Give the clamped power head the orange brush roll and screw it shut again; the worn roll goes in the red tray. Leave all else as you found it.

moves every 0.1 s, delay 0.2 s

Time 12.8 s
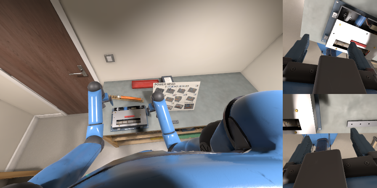C555 R526691337500600500596500527094e547653263 L430678346500600500596500527094e440643270 E484555

hold
E509498
E532494
E565489
E598483
E622478
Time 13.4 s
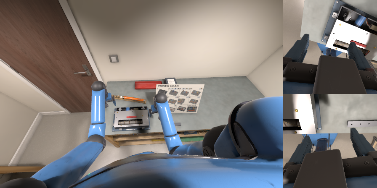C554 R538691333500600500599500516094e551654257 L444679353500600500599500516094e445644277 E491554

E634476
E631477
E615480
E586485
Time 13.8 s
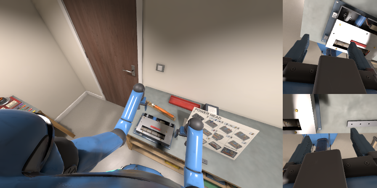C548 R585693297500600500592500462094e557656226 L516681363500600500592500462094e477646298 E523548

E551491
hold
hold
hold
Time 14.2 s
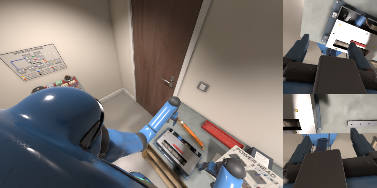C545 R601694269500600500577500436094e553657209 L554682352500600500577500437094e498647301 E540545

hold
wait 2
R493518488500501500500 L491507507494488498460
R485535476 L482515514487477496460
R480540470500501500500 L478516515485473495460
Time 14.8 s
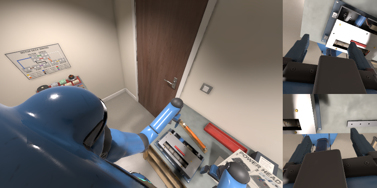C545 R601695267500600500577500436094e551657206 L555682352500600499578499438094e497647302 E540545

R478538469500502500500 L477513514485472494500
R476536467 L478511513485472495461
R476534466500502499500 L479510513484473496500
R475531466 L480508512484473495500
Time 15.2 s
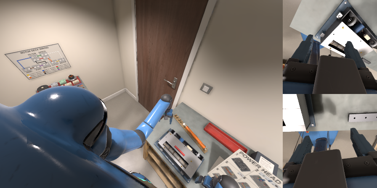C545 R593713254499600500575500434094e539655192 L546689358513597478596482477063e491646308 E540545

R473529466500501500500 L480506512485473495500
R471527465500502500500 L480504512484473496500
R470525464 L479502512483474496500
R469522463501501500500 L479500512483474495500
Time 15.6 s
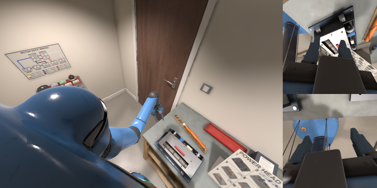C545 R581726239500600500573500432094e527651180 L537692364532588465594475523045e484646313 E540545

R467519463501502500500 L479499513483474495500
R466516463 L478498513482475495500
R468514465499501500500 L478497513482475494500
R480508478 L477495514482475494500
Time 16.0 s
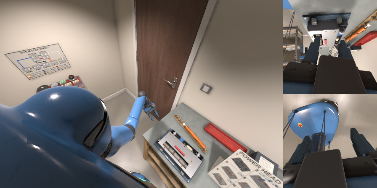C545 R567736223500600501572501430094e515642169 L527692370553574460575481564045e476646316 E540545

R493502492500501500500 L476494514481476493500
L475493515481477493500
R501500501500500500500 L473492515481477492500
L471491515480477491500
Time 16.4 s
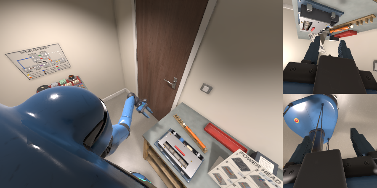C545 R560739215500600500571500429094e511639167 L517690376575557465544498590045e468646318 E540545

L470490515480477490500
L467489515480478490500
L465489514480479489500
L463488515481479487500
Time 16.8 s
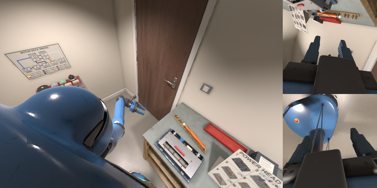C545 R560739215500600500571500429094e511639166 L504686382591536480512523597045e460645317 E540545

L464489513482481487500
L477493508489489492500
L493497503496496497500
hold
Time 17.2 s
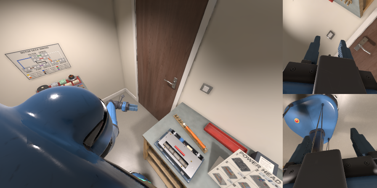C545 R560739215500600500571500429094e512639167 L488681388599516501491549587045e453645316 E540545

hold
hold
hold
B500500498
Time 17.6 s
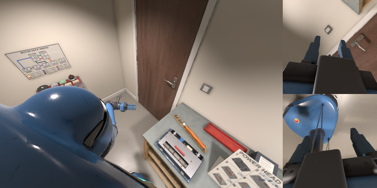C545 R560739215500600500571500429094e511639166 L487681389599515502491550586045e453645316 E540545

B500499492
B499498483
B499498473
B499497465
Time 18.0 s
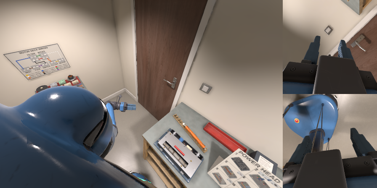C545 R561739215500600500571500429094e511639166 L488681389599514502491550586045e454645316 E540545

B498496457
B498495449
B498495442
B498495436
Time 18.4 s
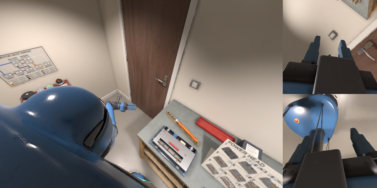C545 R560739215500600500571500429094e510639166 L488681389599515502491550586045e455645316 E540545

B497494431
B497494427
B497493424
B497493421
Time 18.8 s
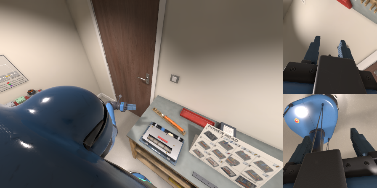C545 R560739215500600500571500429094e510639165 L488681389599515502491550586045e456645317 E540545

B496493419
B496493420
B497493421
B497494423
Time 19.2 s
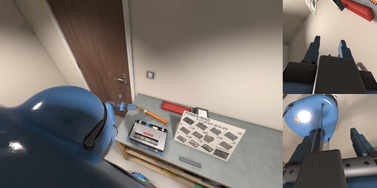C545 R560739215500600500571500429094e510639165 L488681389599515502491550586045e456645317 E540545

B497494426
L499500500 B497494430
B498494435
B498495441
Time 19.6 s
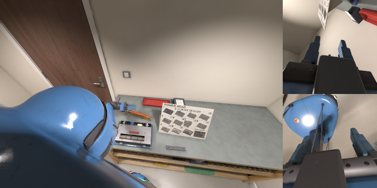C545 R560739215500600500571500429094e510639166 L488681389599515502491550586045e456645317 E540545

B498495448
B498496455
B499497463
B499498472
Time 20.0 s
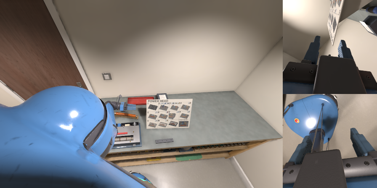C545 R560739215500600500571500429094e510639166 L487681389599515502491550586045e454645316 E540545

B499498481
B500499490
hold
hold
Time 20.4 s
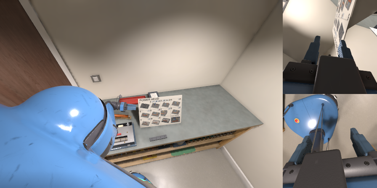C545 R560739215500600500571500429094e511639167 L488681389599515502491550586045e453645316 E540545

hold
R500502500 L500502500
R500508500e500508500 L500507500e500508500
R500515500e499516499 L500515500e500517499
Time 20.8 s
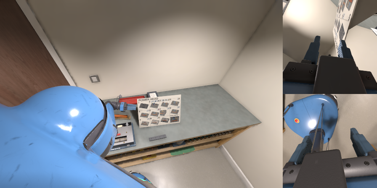C545 R560739215500600500571500429094e512639166 L488681389599515502491550586045e453645316 E540545

R500521500e500521500 L500522500e500521500
R500526500e501522502 L500526500e499519502
R500525500e501521502 L500524500e499519502
R500520500e500520500 L500520500e500520500
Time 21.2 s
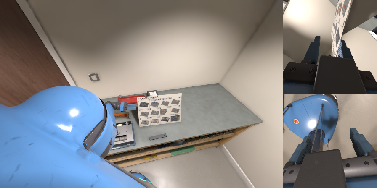C545 R560740215500600500571500429094e512641167 L487682389599515502491550586045e453646317 E540545

R500519500e500520499 L500519500e500520500
R500519499e500520499 L500519500e500520500
R500519500e499520499 L500518500e500521499
R500514500e498519498 L500514500e501522497
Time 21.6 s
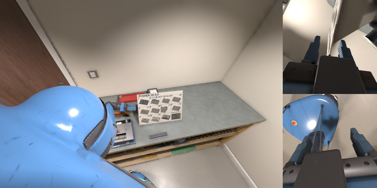C545 R560741215500600500571500429094e512641167 L488683389599514502491550586045e453646317 E540545

R500507500e498511498 L500507500e501515497
hold
hold
L500501499
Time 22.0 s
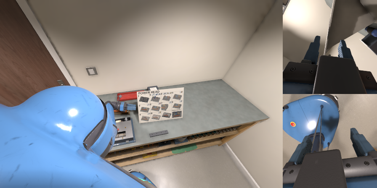C545 R560739215500600500571500429094e511639166 L487680389599515502491550586045e453645316 E540545

hold
R500500500 L501501500
L508503498500499500500
L518505496500498500500
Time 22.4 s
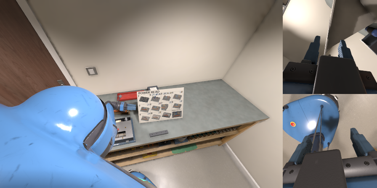C545 R560739215500600500571500429094e511639167 L488681389599515502491550586045e453645316 E540545

L521505496500498500500
L518504498
L516503500
L515502501
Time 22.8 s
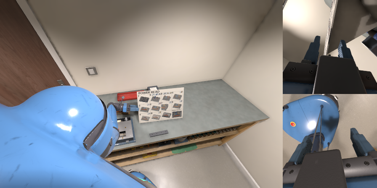C545 R560739215500600500571500429094e511639167 L495683388599515504489550586045e457648312 E540545

L510501501
hold
hold
L500500500501500500460
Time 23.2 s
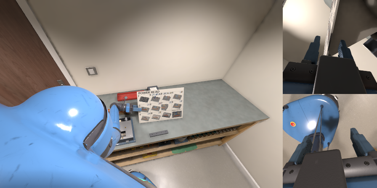C545 R560739215500600500571500429094e511639166 L500683388599515504489550586045e458648311 E540545

L500500500501500500460
L500500500500500500460
hold
L500500500500500500463
hold
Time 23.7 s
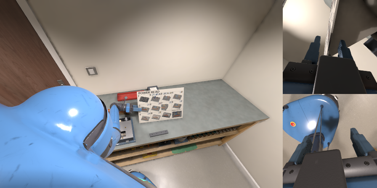C545 R560739215500600500571500429094e511639166 L500684388599515505489550586030e458648312 E540545

hold
hold
hold
hold
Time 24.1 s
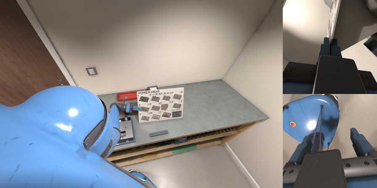C545 R560739215500600500571500429094e511639167 L500683388599515505489550586007e458648312 E540545

L508500501
L517500502
L527500504
L534500505
L538500505500500501500
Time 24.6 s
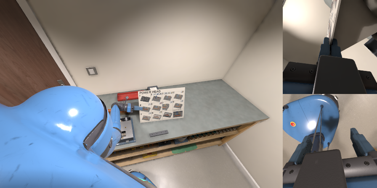C545 R560739215500600500571500429094e512639167 L505683388599514505489550586007e461648312 E540545

L538500505
L538500505
L537500505
L537500504
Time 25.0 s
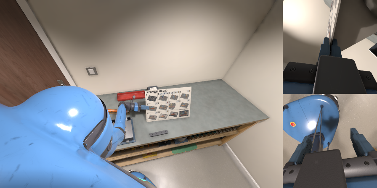C545 R560739215500600500571500429094e511639167 L521684391599515505488550586007e466648313 E540545

L537500505
L537500505
L535500505
L528500504
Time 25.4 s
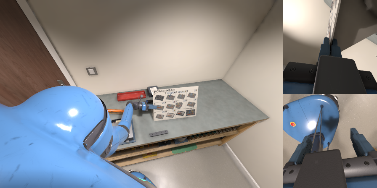C545 R560739215500600500571500429094e512639167 L538684393599515505488550586007e473646317 E540545

L520500502
L511500501
L504500500500500500500
hold
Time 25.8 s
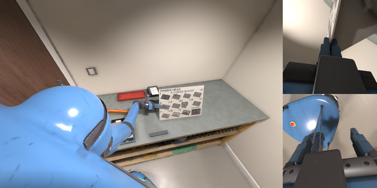C545 R560739215500600500571500429094e511639166 L549684394599515505488550586007e476644319 E540545

hold
L499500500500500500538
hold
hold
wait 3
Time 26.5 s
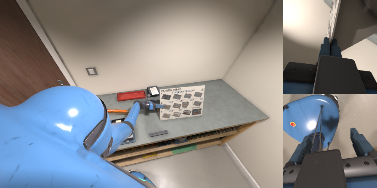C545 R560739215500600500571500429094e511639167 L549684394599515505488550586018e476644320 E540545

hold
hold
L493498500
L479496499
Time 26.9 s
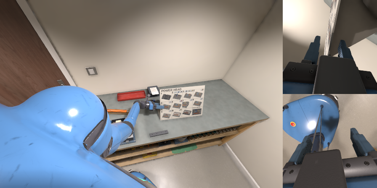C545 R560739215500600500571500429094e511639166 L549684394599515505488550586045e476644319 E540545

L469495498
L466494498
L464497502501500502503
L461500509503499506500
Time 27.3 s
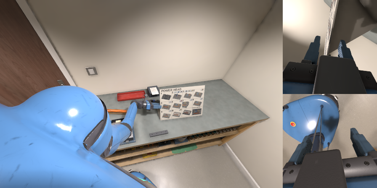C545 R560739215500600500571500429094e511639166 L539682394599515505488550586045e471646316 E540545

L457504515504498511500
L453507518505498514500
L449507519505497515500
L448507518504496515500
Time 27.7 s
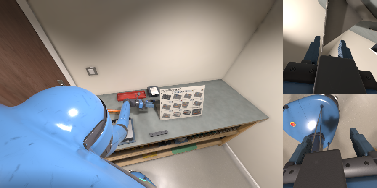C545 R560739215500600500571500429094e511639167 L521683399596527508480544588048e465646317 E540545

L448506515503496515500
L448506513502496515500
L447505511501496514500
L446504509501496514500
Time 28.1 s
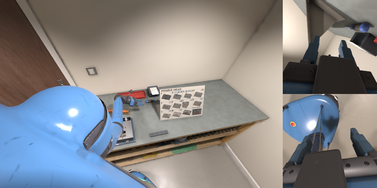C545 R560739215500600500571500429094e512639166 L498686406587547515467533588048e459644319 E540545

L445504507500495514500
L445503505500495514500
L445501503499495514500
L446501500498495513500
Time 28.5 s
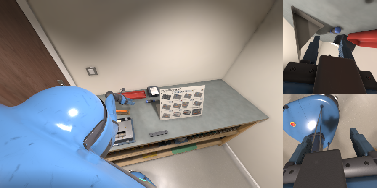C545 R560739215500600500571500429094e511639166 L474688409574564521455524586048e452642321 E540545

L445500498498494513500
L445499496498494513500
L445498494497494512500
L446497492497493512500
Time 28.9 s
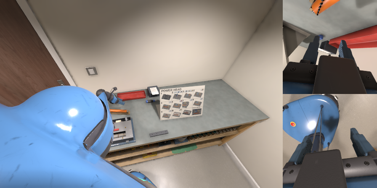C545 R560739215500600500571500429094e511639166 L449688409558577525444516581048e446641321 E540545

L447496490496493512500
L447495488496493512500
L447494486496493511500
L448494483495493511500
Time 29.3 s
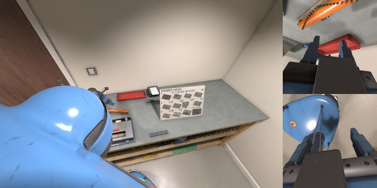C545 R560739215500600500571500429094e511639167 L425687405541588526433509574048e440639320 E540545

L449493481495492511500
L449491479495492510500
L461493483496494508500
L482497492498497504500
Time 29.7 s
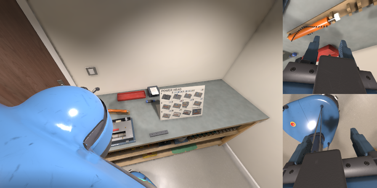C545 R560739215500600500571500429094e511639166 L402684397523594523424502565048e434637319 E540545

hold
hold
hold
hold
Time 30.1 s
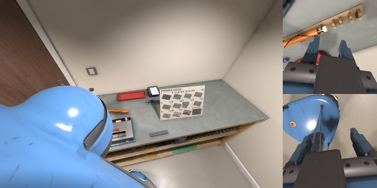C545 R560739215500600500571500429094e512639167 L394682394517596522422500562048e433637319 E540545

hold
L501499500
hold
L501500500
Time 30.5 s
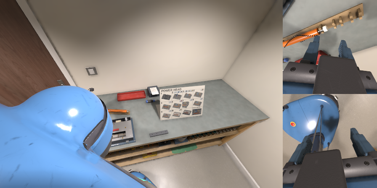C545 R560739215500600500571500429094e512639167 L394682394517596522422500562048e433637319 E540545

hold
hold
B500500499
B501501493
B503502482
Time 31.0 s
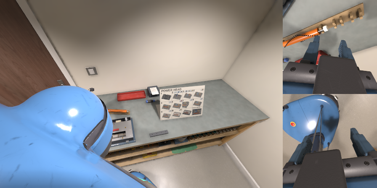C545 R560739215500600500571500429094e511639166 L395682394517596522422500562048e433637318 E540545

B505503469
B506504458
B508505448
B510506439
